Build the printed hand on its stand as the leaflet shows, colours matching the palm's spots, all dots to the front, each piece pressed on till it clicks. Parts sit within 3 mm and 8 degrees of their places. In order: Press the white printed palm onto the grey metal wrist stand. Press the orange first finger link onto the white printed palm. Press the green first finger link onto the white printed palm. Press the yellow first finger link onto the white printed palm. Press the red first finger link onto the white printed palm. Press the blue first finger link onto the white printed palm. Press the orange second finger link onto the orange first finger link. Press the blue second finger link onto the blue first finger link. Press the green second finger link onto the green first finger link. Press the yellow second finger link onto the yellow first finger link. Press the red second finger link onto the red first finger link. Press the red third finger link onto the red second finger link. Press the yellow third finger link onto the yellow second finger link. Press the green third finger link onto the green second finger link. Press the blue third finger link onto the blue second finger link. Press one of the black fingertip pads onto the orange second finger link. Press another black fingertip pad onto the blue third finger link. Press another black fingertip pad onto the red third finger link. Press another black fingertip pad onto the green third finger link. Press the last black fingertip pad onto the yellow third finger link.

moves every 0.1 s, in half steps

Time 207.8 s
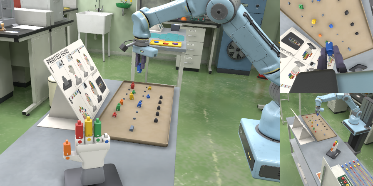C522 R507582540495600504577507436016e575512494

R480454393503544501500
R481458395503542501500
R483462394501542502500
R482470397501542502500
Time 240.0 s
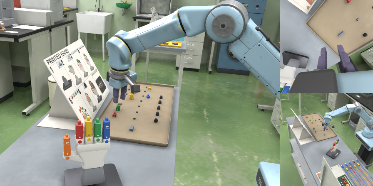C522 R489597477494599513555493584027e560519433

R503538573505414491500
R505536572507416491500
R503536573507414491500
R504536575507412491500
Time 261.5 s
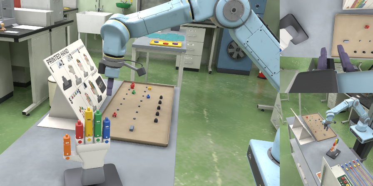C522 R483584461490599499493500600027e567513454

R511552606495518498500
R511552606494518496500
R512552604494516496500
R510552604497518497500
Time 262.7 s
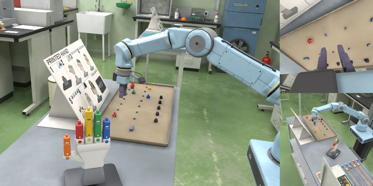C522 R491615532495599491534510594027e560544493

R508516575498512496500
R505508546499508498500
R502502519
R501500508
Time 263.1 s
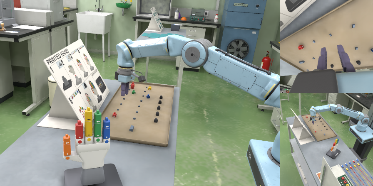C522 R492616541496599490538511592027e560555500

hold
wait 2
R499500498
hold
R498500496
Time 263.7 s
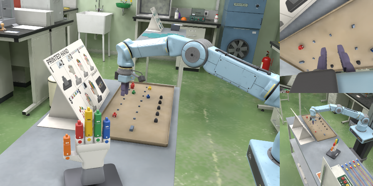C522 R492616541496599490538510592027e560555500

hold
hold
hold
hold
B500494500
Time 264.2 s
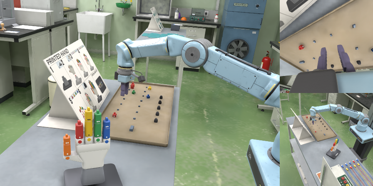C522 R492616541496599490538510592027e559555499

B500482500
B501469500
B501458500
B501449500
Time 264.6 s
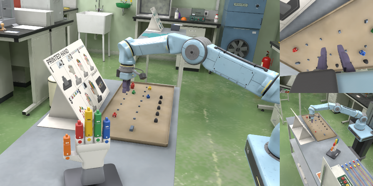C522 R493616553496599490538510592027e561555511

B501443499
B501440499
B502441500
B501444500
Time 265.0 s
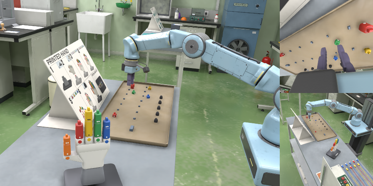C522 R498616579496599490539511592027e566555537

B501450500
B501458500
B501468500
B501481500
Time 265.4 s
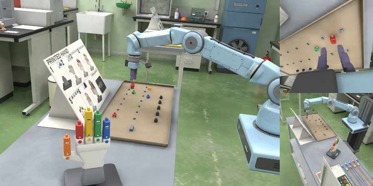C522 R501616598496599490539511592027e569555556

hold
hold
hold
hold
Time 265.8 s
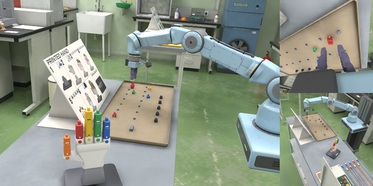C522 R501616599496599490538511592027e569555558

hold
hold
R500504500
R498524496500504500500
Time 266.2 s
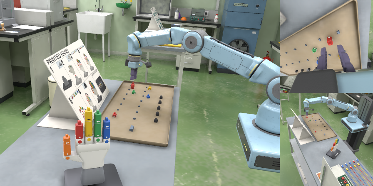C522 R501617599496599490539510592027e569555558

R497544493500506500500
R497550493
R498540496
R503524501
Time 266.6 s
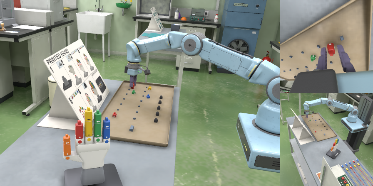C522 R501627598496599490541511591027e568558558

R502510504
R502500504
R501500502500500500473
hold
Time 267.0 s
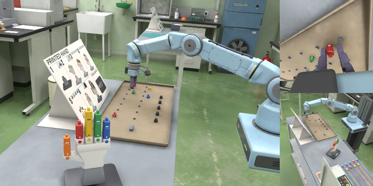C522 R501627599496599490541511591021e568559558

hold
hold
hold
hold
R500498500
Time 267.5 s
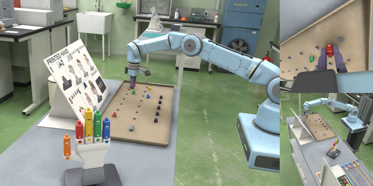C522 R501627599496599490541511591016e568559558

R500490500
R499478494500502500500
R493464464502514499500
R487450429501528497500
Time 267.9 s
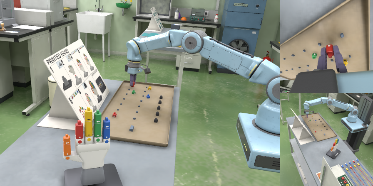C522 R500623596495599491545510589016e568553556

R485440409502544495500
R485436404504558494500
R484432402504566494500
R482432403502568495500
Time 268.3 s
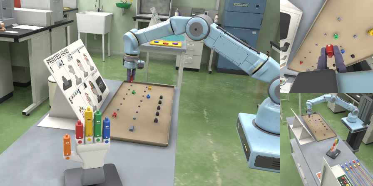C522 R497609574496600495578507562016e567536539

R482432403503570497500
R482432403503570497500
R483432401503572497500
R481434401504574498500
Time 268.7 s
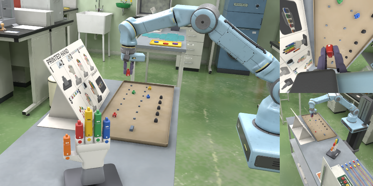C522 R493594553496600499599504513016e567525521

R482434403504572500500
R483434401503572501500
R482438399503574501500
R482442399503574501500
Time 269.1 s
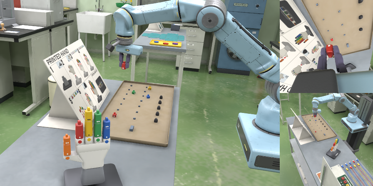C522 R489579531496600503591505458016e568521503

R482444397503574503500
R482450397504572505500
R481460395504570505500
R482468399502566506500
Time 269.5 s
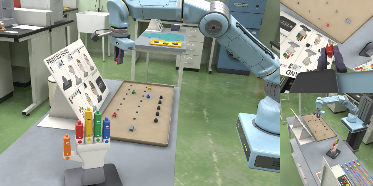C522 R485568507496600508555509417016e567524489

R486480423502550506500
R493492453502530504500
R495500478501514502500
R498500494
